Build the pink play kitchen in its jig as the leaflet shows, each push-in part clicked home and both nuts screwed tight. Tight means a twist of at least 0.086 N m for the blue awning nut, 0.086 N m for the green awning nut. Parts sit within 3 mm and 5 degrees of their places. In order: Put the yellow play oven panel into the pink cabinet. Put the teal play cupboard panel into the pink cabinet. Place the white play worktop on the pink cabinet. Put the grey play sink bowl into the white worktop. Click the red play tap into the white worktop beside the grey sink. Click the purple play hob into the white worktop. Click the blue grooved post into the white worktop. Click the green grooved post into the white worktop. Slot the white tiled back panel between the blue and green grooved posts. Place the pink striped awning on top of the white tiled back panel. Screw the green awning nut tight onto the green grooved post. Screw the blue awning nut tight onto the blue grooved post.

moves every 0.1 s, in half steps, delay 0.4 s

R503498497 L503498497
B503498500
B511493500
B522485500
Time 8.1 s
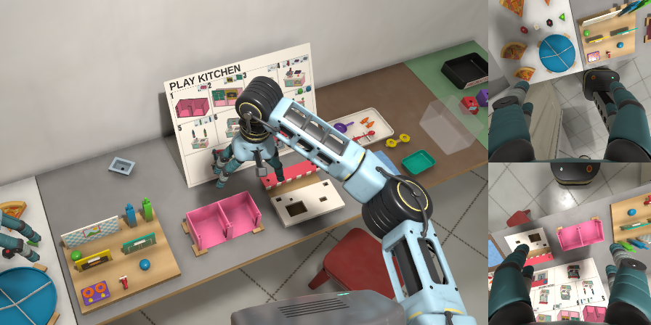C553 R519715397500600500402500482112t519434631i519566631m481566631r481434631e581680356 L409699339500600500598500518112t519566631i519434631m481434631r481566631e402676270

R506504507 B533478500
L507500510 B542472500
B548468500
B552465500
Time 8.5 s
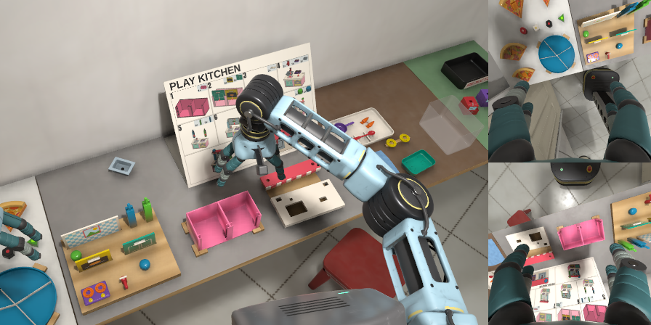C553 R520714399500600500402501482112t519434631i519566631m481566631r481434631e582680358 L410699341500600500598500518112t519566631i519434631m481434631r481566631e402676272

B553465500
R500496494 B551466500
B547469500
B541473500
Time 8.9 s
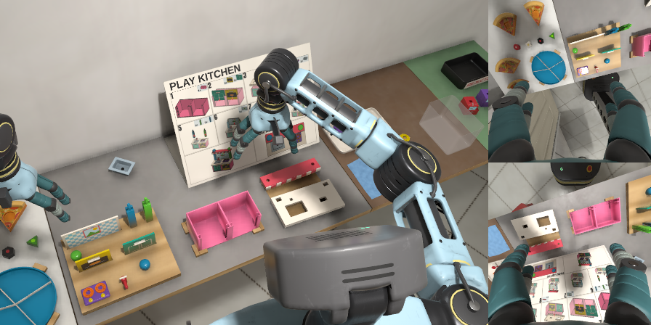C553 R529715420500600500402500482112t519434631i519566631m481566631r481434631e589680376 L419699362500600500598500518112t519566631i519434631m481434631r481566631e410676290

B532479500
B521486500
B509493500
hold
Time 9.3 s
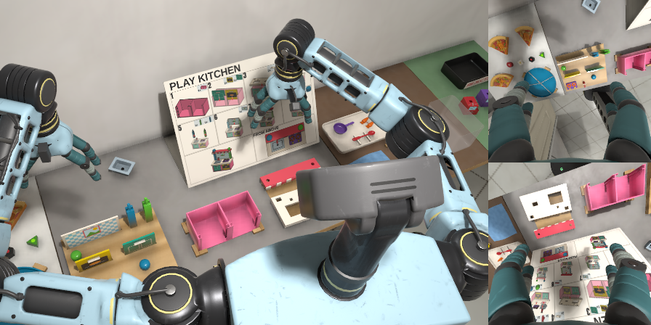C553 R539715443500600500402500482112t519434631i519566631m481566631r481434631e599680399 L428699385500600500598500518112t519566631i519434631m481434631r481566631e420676313

hold
hold
hold
hold
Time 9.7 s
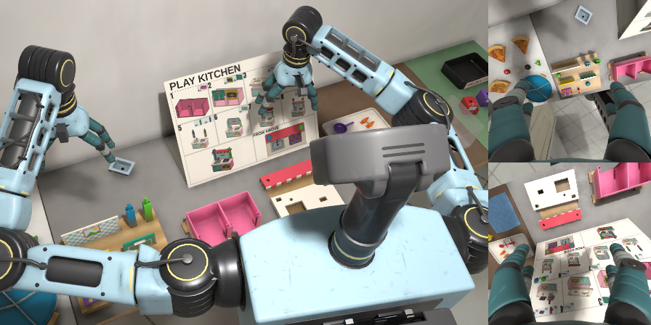C553 R542715451500600500402500482112t519434631i519566631m481566631r481434631e604680410 L432699393500600499598500518112t519566631i519434631m481434631r481566631e424676323

hold
hold
hold
hold
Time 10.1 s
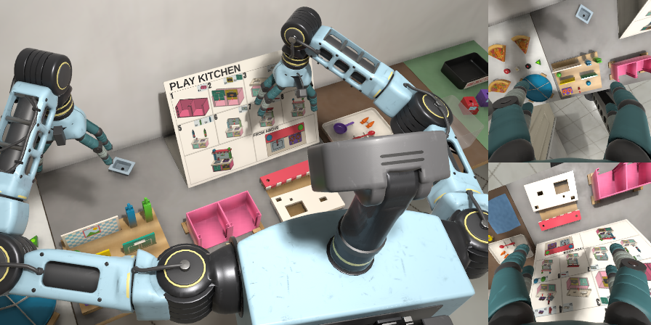C553 R542715450500600500402500482112t519434631i519566631m481566631r481434631e603680409 L431699392500600500598500518112t519566631i519434631m481434631r481566631e424676323

hold
hold
hold
R509512489500486500500t500504500i500496500m500496500r500504500e515500500 L504516491500512500500t500495500i500505500m500505500r500495500
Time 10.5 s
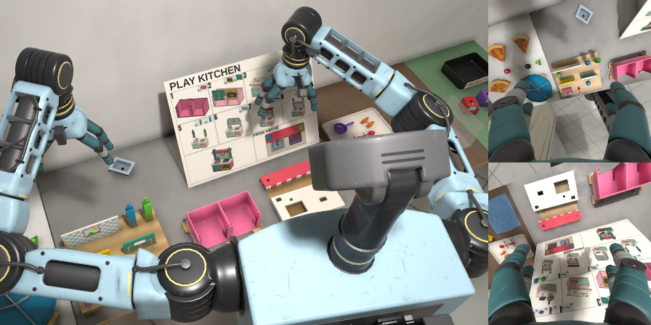C553 R542715450500600500402500482112t519434631i519566631m481566631r481434631e604680409 L432699392500600500598500518112t519566631i519434631m481434631r481566631e424676323

R517526480500472500500t500505500i500495500m500495500r500505500e528502502 L505536480500526500500t500488500i500512500m500512500r500488500
R528548469500450500500t500505500 L506564469500544500500t500488500i500512500m500512500r500488500
R536562460500434500500t500501500i500499500m500499500r500501500 L505584461500558500500t500489500i500511500m500511500r500489500
R544578450500416500500t500508502i500488503m500488503r500512503 L507604452500572500500t500489500i500511500m500511500r500489500
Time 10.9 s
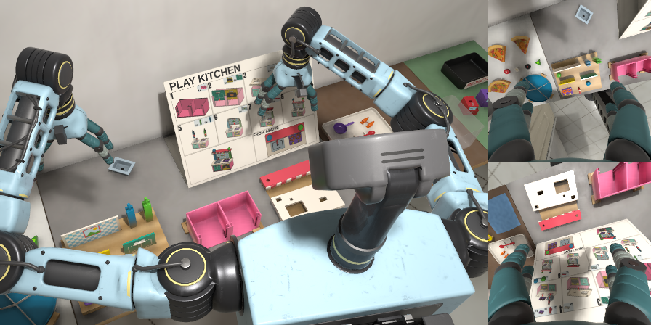C553 R542715451500600500402500482112t519434631i519566631m481566631r481434631e604680409 L432699392500600500598500518112t519566631i519434631m481434631r481566631e424676323

R548590442498404501500t500501500i500498500m500498500r500502500 L507618446500582500500t500489500i500511500m500511500r500489500
R551598439498398501500t500507501i500489502m500489502r500511502 L508626441502588499500t500489500i500511500m500511500r500489500
R553600439498396501500t500514502i500478502m500478502r500522502 L508630441502592499500t500489500i500511500m500511500r500489500
R553600439498396501500t500502500i500498500m500498500r500502500 L508630441502592499500t500489500i500511500m500511500r500489500
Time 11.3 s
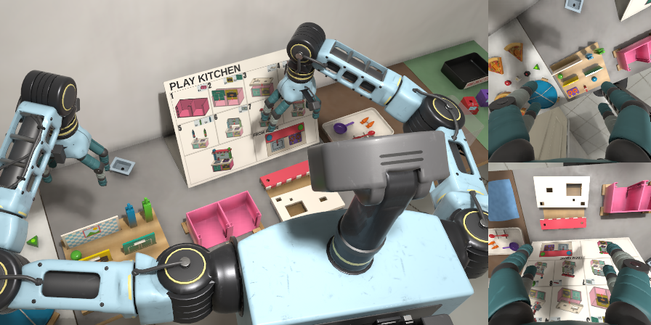C553 R546723446500600501411501454106t519439631i519561631m481561631r481439631e611682409 L432710388500600500600500493088t519552631i519447631m481447631r481553631e424678317

R553600439498396501500t500493498i500510497m500510497r500490497 L508628441500590500500t500488500i500511500m500511500r500489500
R553600439498396499500 L508614448500580500500t500488500i500512500m500512500r500488500
R551598439500398500500 L506594455500568500500t500487500i500512500m500512500r500488500
R547586447500408500500i500504499m500504499r500496499 L505566467500548500500t500494500i500513500m500513500r500487500
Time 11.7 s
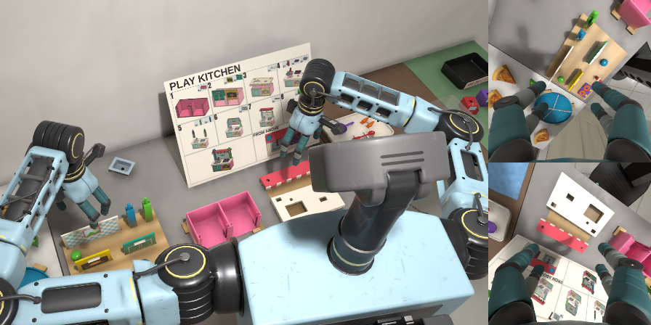C553 R554739436500600501451500413078t519451634i519545634m481545634r481455634e623690407 L433731379500600500584500445061t519538631i519460631m481460631r481540631e426676304

R539572455500424500500 L504540478500530500500t500494500i500506500m500506500r500494500
R528550469500446500500 L503520489500516500500i500506500m500506500r500494500
R517534480500466500500 Lt500495498i500506498m500506498r500494498
R509518489500482500500 Lt500490497i500515495m500515495r500485495
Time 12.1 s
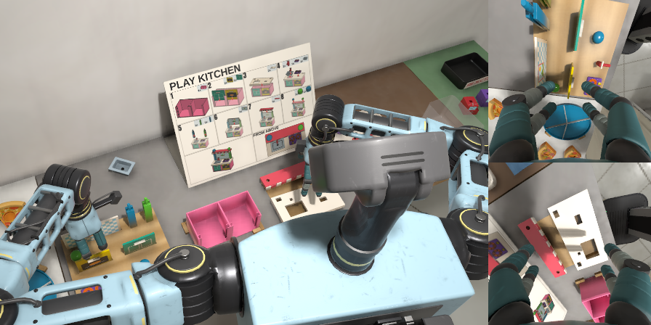C553 R562756427500600500508500400101t519441631i519558631m481558631r481442631e634696403 L434750371500600500552500414033t519523631i519473632m481473632r481527632e428674297

Lt500499500i500502500m500502500r500498500
Lt500502501
hold
hold
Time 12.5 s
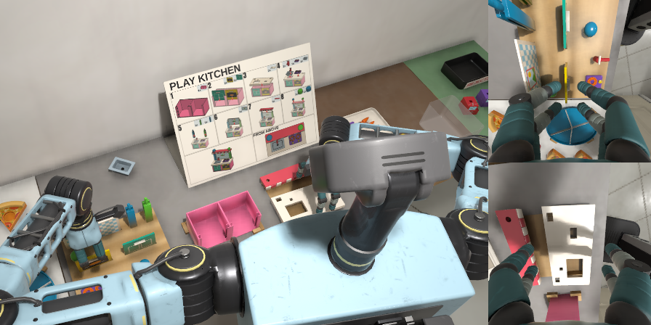C553 R567764422500600500538500408102t519441631i519559631m481559631r481441631e639699399 L434754369500600500543500410020t519517630i519482631m481482631r481518631e428674297

hold
hold
R504498499 L503498497
hold
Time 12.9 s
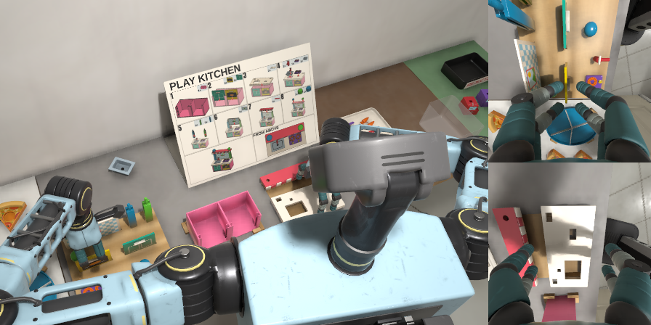C553 R567765421500600500540500408102t519441631i519559631m481559631r481441631e640699399 L434754369500600500543500410018t519517631i519483631m481483631r481517631e428674297

hold
R501498498
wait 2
L501510502500498500500
L497522505
L494534508
L494540508502498499500
L496552507
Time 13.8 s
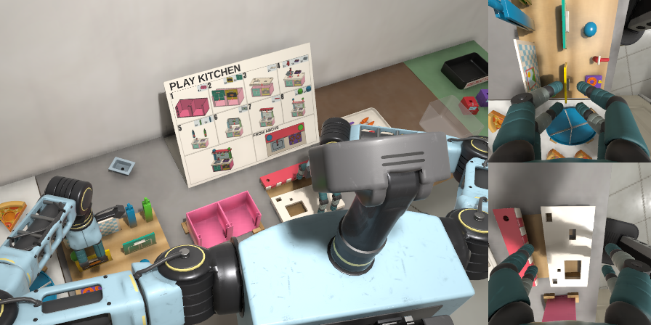C553 R567765421500600500540500408102t519441631i519559631m481559631r481441631e640699399 L434754369500600500543500410019t519518631i519483631m481483631r481517631e428674297

L499564502
L502560499
L501544498
L501522498
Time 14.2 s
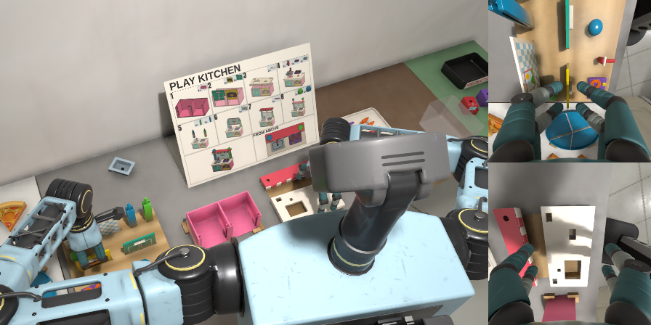C553 R567765421500600500540500408102t519441631i519559631m481559631r481441631e640699399 L433759370500600500544500410019t519518631i519482631m481482631r481518631e427675299

L501508498
hold
Lt500496500i500505500m500505500r500495500
hold
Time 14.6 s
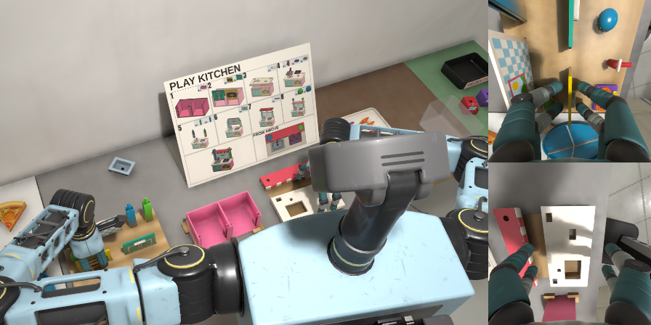C553 R567765421500600500540500408102t519441631i519559631m481559631r481441631e640699399 L433769370501600500544500410019t519518631i519482631m481482631r481518631e426677303

Lt500495500i500505500m500505500r500495500
Lt500495500i500506500m500506500r500495500
Lt500495500i500505500m500505500r500495500
Lt500495500i500505500m500505500r500495500
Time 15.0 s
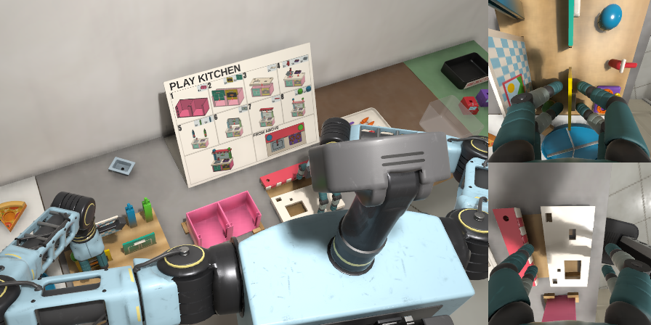C553 R567765421500600500540500408102t519441631i519559631m481559631r481441631e640699399 L433770370500600500544500410018t519517631i519483631m481483631r481517631e426677303

Lt500495500i500506500m500506500r500495500
Lt500499500i500502499m500502499r500498499
Lt500496498i500509496m500509496r500492496
Lt500491495i500516492m500515492r500485492
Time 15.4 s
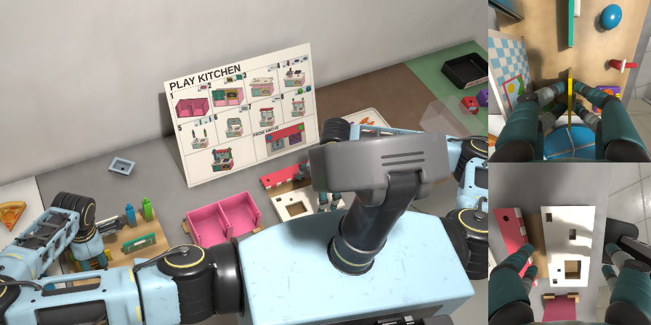C553 R567765421500600500540500408102t519441631i519559631m481559631r481441631e640699399 L433770370500600500544500410004t519510631i519490631m481490631r481511631e426677303

Lt500488493i500519489m500519489r500481489
Lr500482490
Lt500489495i500518490m500518490
L504488499
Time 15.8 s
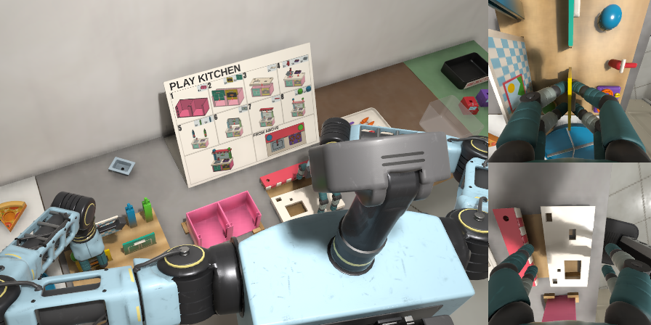C553 R567765421500600500540500408102t519441631i519559631m481559631r481441631e640699399 L433770370500600500544500410000t519508631i519492631m481492631r481508631e426677303

L504474499
L504450499
L506430500
L524408505499500502500
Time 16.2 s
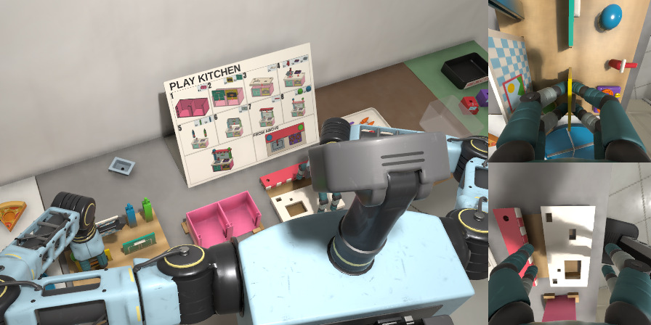C553 R567765421500600500540500408102t519441631i519559631m481559631r481441631e640699399 L433770370500600500544500410000t519508630i519493631m481493631r481507630e426677303

L548398513
L575406522
L598424528499500502500
L616448533
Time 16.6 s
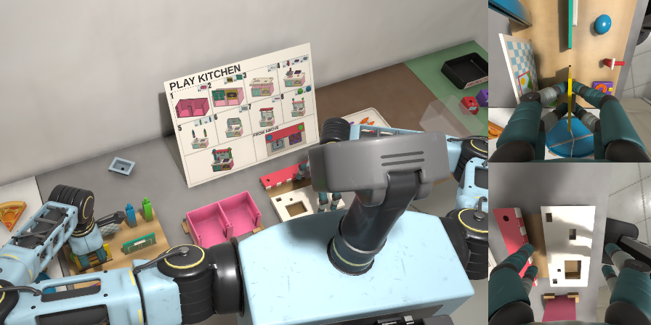C553 R567765421500600500540500408102t519441631i519559631m481559631r481441631e640699399 L433762371500600501544501410000t519508630i519493631m481493631r481507630e427676301

L627466536499500502500
L632482539498500501500e483542607
Re498504499 L632492539498500501500e496542622
L632500539498500501500
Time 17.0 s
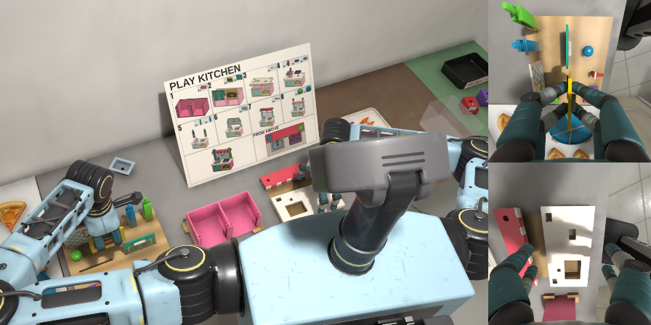C553 R567765421500600500540500408102t519441631i519559631m481559631r481441631e640699399 L445747374499600500544501410000t519508630i519493631m481493631r481507630e427675301

L631506537499500502500
L631510537
L633514536501500502500
L633516536501500502500
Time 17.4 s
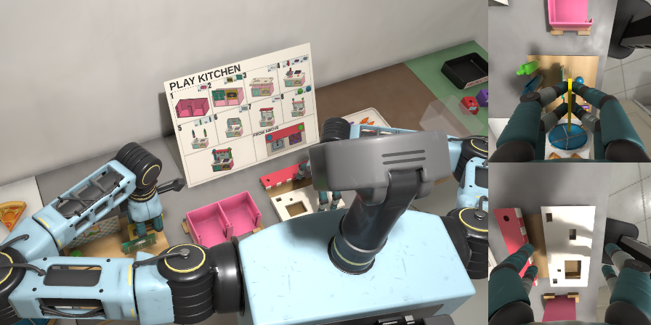C553 R567765421500600500540500408102t519441631i519559631m481559631r481441631e640699399 L467744381498600499544500410000t519508630i519493631m481493631r481507630e424681317

L631516537
L631516537500500500500e588536624
L629516536500500500500e593526613
L616512533500500500500
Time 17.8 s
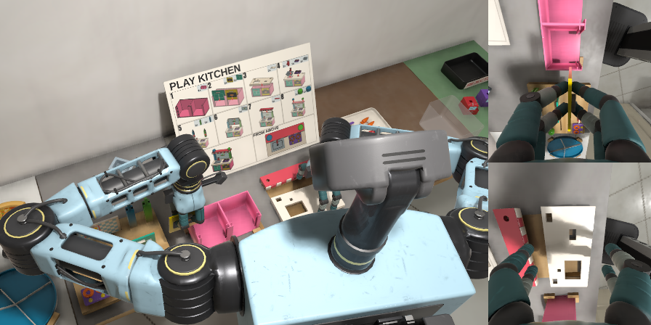C553 R567765421500600500540500408102t519441631i519559631m481559631r481441631e640700399 L488746388496600498544500410000t519508630i519493631m481493631r481507630e428689340

L597508526
L568504518500500500500
L543502511
L520502505
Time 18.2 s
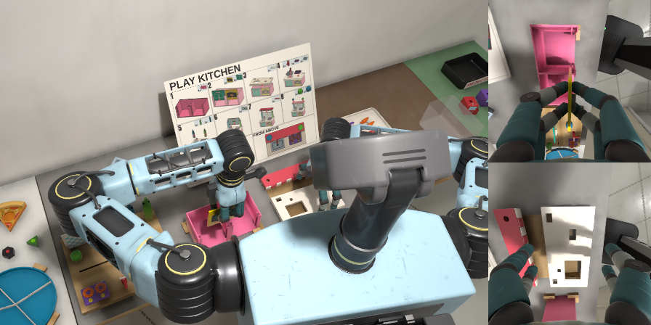C553 R567765421500600500540500408102t519441631i519559631m481559631r481441631e640699399 L510749394494600497544500410000t519508630i519493631m481493631r481507630e441695362

L507504502
L502506499
hold
L499502498
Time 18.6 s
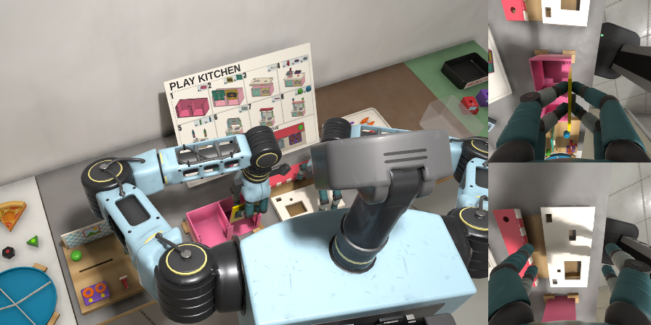C553 R567765421500600500540500408102t519441631i519559631m481559631r481441631e640699399 L521750398493600496544500410000t519508630i519493631m481493631r481507630e453698372

hold
hold
hold
hold
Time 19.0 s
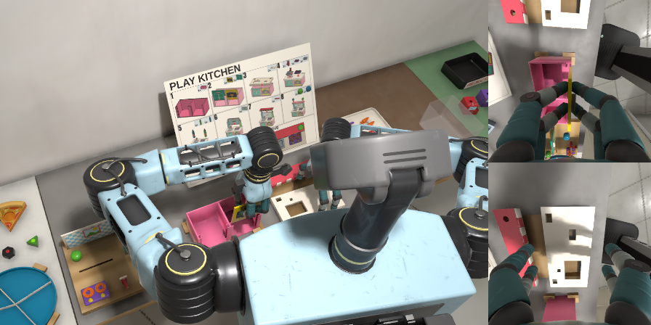C553 R567765421500600500540500408102t519441631i519559631m481559631r481441631e640700399 L522751398494600497544500410000t519508630i519493631m481493631r481507630e454698372

L497500497
hold
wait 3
L500502500
L498506501502500501500
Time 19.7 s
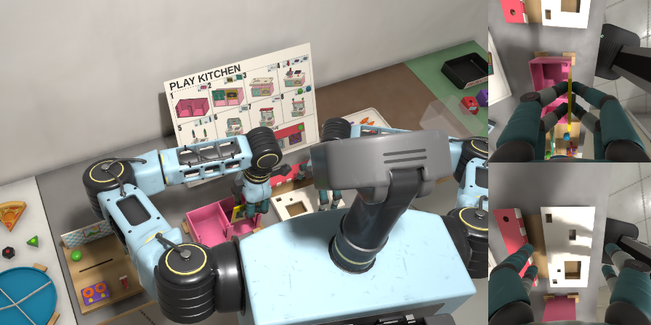C553 R567765421500600500540500408102t519441631i519559631m481559631r481441631e640700399 L521751398494600497544500410000t519508630i519493631m481493631r481507630e453698372

L499510502
L498512501
L500512500502500501500
L502510499
L502508499
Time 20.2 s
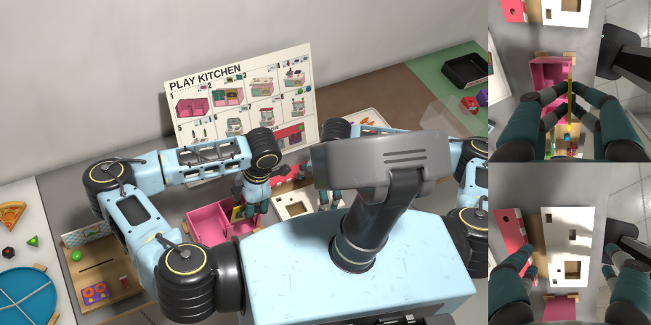C553 R567765421500600500540500408102t519441631i519559631m481559631r481441631e640700399 L521752398494600497544500410000t519508630i519493631m481493631r481507630e453698372

L502508499
L501508498501500498500
L499508496503500495500
L496508495504500493500
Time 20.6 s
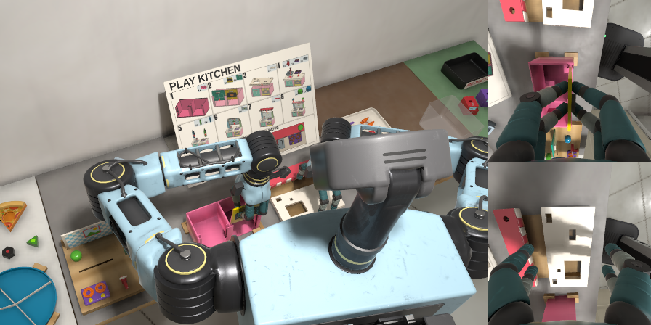C553 R567765421500600500540500408102t519441631i519559631m481559631r481441631e640699399 L521754399493600498544502410000t519508630i519493631m481493631r481507630e454699372

L494506495504500491500
L494504495504500491500
L495502497504500493500
hold
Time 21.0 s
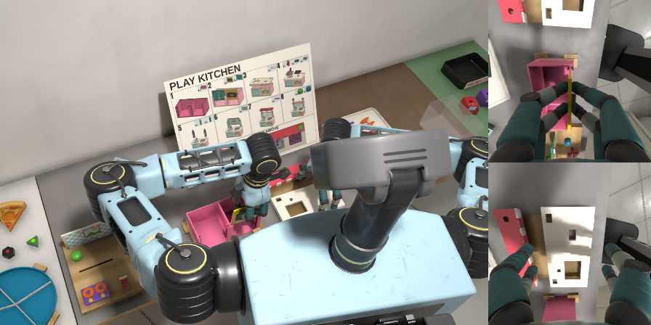C553 R567765421500600500540500408102t519441631i519559631m481559631r481441631e640699399 L521755398494600499544502410000t519508630i519493631m481493631r481507630e453700372

L499500498
hold
hold
L499522498
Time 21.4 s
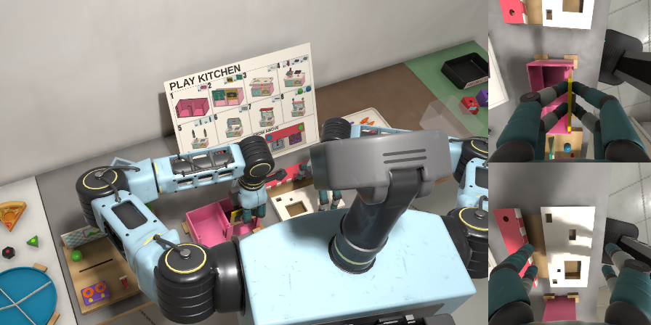C553 R567765421500600500540500408102t519441631i519559631m481559631r481441631e640700399 L520756398499600501544502410000t519508630i519493631m481493631r481507630e450700369

L499544498
L499564498
L499566498
L499556498
L501540498
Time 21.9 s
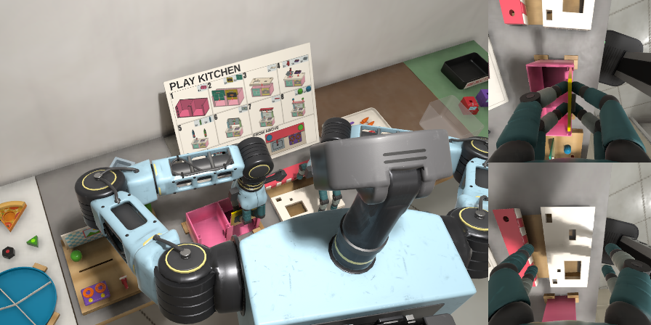C553 R567765421500600500540500408102t519441631i519559631m481559631r481441631e640699399 L520758398499600502544502410000t519508630i519493631m481493631r481507630e450701368

L501524498
L501512498
hold
hold
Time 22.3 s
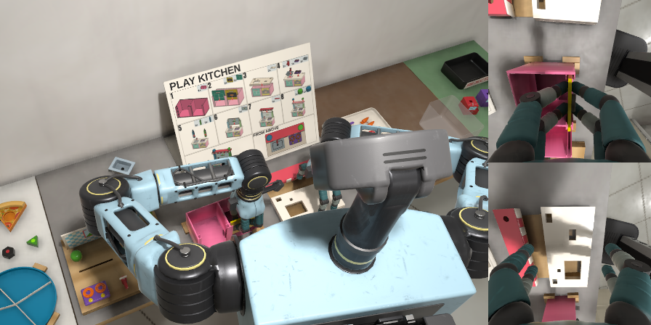C553 R567765421500600500540500408102t519441631i519559631m481559631r481441631e640699399 L520768398499600501544502410000t519508630i519493631m481493631r481507630e451705367

Lt500492496i500513494m500514493r500487494
Lt500497499i500505498m500505498r500495498
Lt500501500i500499500m500499500r500501500
Lt500503500i500497500m500497500r500503500
Lt500505500i500495500m500495500r500505500
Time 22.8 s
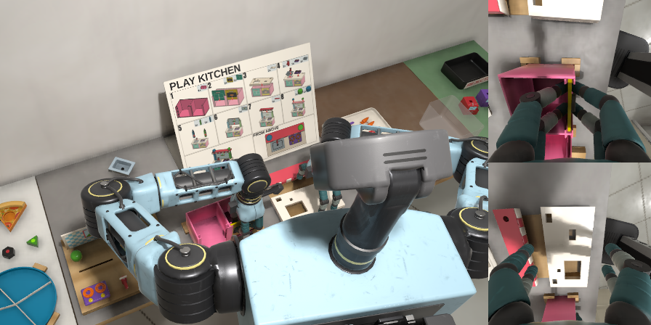C553 R567765421500600500540500408102t519441631i519559631m481559631r481441631e640699399 L521770398499600502544502410000t519508630i519492631m481492631r481508631e451706367

L499502498t500510500i500490500m500490500r500509500
Lt500507500m500492500
Li500494500r500505500
L499496498i500498500
L499480498t500500501
L497460497500498500500e493478506
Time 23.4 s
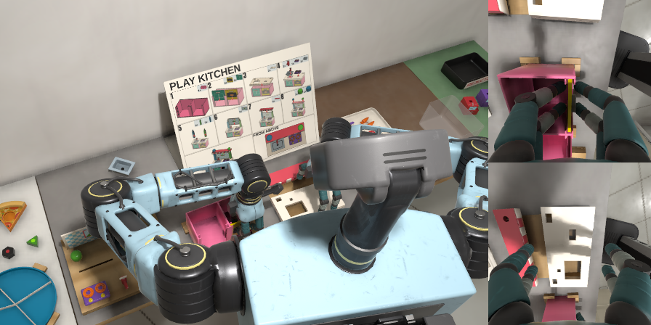C553 R567765421500600500540500408102t519441631i519559631m481559631r481441631e640700399 L521771398499600502544502410014t519516630i519486631m481485631r481515631e451706367

L494434495
L486412494
L463402488498500501500
L436404479
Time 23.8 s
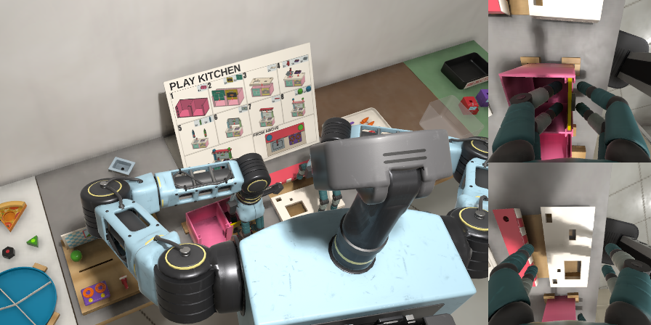C553 R567765421500600500540500408102t519441631i519559631m481559631r481441631e640700399 L520769398499600502544502410020t519518631i519482631m481482631r481518631e451706367

L406428471
L383458463498502501500
L370490461
L367510457
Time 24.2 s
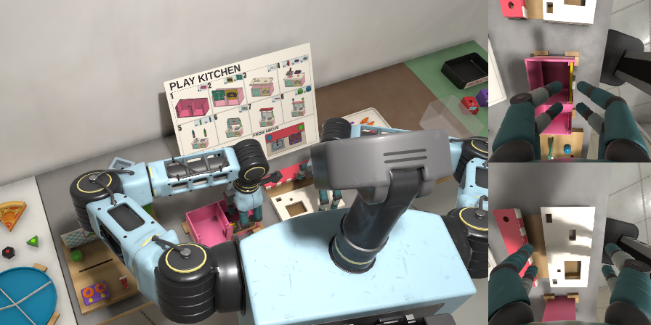C553 R567765421500600500540500408102t519441631i519559631m481559631r481441631e640699399 L517755397500600502545502411020t519518631i519482631m481482631r481518631e448700367

L367524457498500501500
L369532457
L369536459498500501500
L372534460
